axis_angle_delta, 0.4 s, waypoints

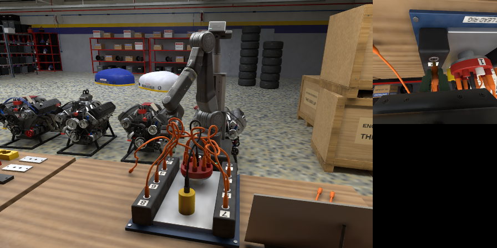R 425 -131 127, 73 11 -67, -15 99 0, 14. Base. Camera 1448 170 577, -93 -21 -29, -22 98 1

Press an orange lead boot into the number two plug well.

position: 0.0 0.0 -0.2; rotation: 0.04 -1.00 0.00 0.5; gripper: 0.0
